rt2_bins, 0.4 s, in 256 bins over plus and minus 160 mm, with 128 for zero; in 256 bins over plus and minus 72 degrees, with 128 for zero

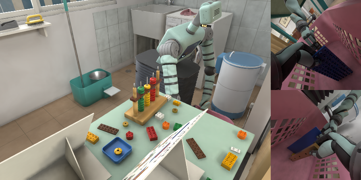R 381 -119 205, 7 23 -97, -11 97 22, 7, tips 13 27 105, 19 47 105, 6 47 105. L 373 -38 212, 5 -25 -97, -30 92 -25, 2, tips 13 -31 104, 19 -45 105, 5 -46 105. Base. Camera 803 -1154 1320, -60 58 -55, 71 70 -3

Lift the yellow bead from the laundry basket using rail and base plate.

0 128 128 128 132 127 129 255 128 128 128 128 128 128 128 128 128 129 125 127 125 127 128 255 128 128 128 128 128 128 128 128 128 128 128 128
